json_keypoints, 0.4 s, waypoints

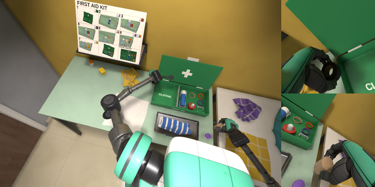R 473 -207 143, 12 1 -99, 99 3 12, 33, tips 16 21 125, 24 70 125, 6 69 125, -10 43 56, -22 42 51. L 613 326 120, 1 0 -100, -92 -39 -1, 46, tips 15 -16 124, 24 -77 125, 7 -78 125, -10 -42 56, -22 -41 51. Base. Camera -14 181 1019, 45 18 -87, 46 -89 5
{"right": {"points": [458.6, -208.1, 262.4, 446.6, -207.6, 140.1, 498.9, -205.8, 146.3], "thumb": [15.6, 21.3, 124.6], "index": [24.0, 69.5, 125.0], "middle": [6.1, 68.5, 124.9], "ring": [-9.8, 43.5, 55.5], "little": [-22.0, 41.7, 51.0]}, "left": {"points": [612.0, 325.1, 240.1, 582.4, 312.7, 119.8, 643.6, 338.5, 120.5], "thumb": [15.2, -16.3, 124.0], "index": [23.6, -77.4, 125.3], "middle": [6.6, -78.0, 124.8], "ring": [-9.9, -42.1, 56.4], "little": [-21.9, -41.4, 50.9]}, "base": [0.0, 0.0, 0.000]}

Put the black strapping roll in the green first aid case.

{"right": {"points": [458.7, -208.2, 262.4, 454.2, -207.4, 141.0, 491.5, -206.1, 145.5], "thumb": [17.3, 42.3, 119.6], "index": [22.6, 59.2, 122.4], "middle": [5.9, 60.7, 122.5], "ring": [-10.3, 43.1, 55.5], "little": [-21.4, 40.9, 51.3]}, "left": {"points": [594.7, 163.0, 248.5, 569.6, 164.9, 128.4, 621.3, 160.4, 128.7], "thumb": [16.0, -32.9, 121.1], "index": [22.6, -68.1, 124.0], "middle": [6.5, -69.2, 122.8], "ring": [-10.0, -42.2, 56.3], "little": [-21.6, -41.5, 50.8]}}
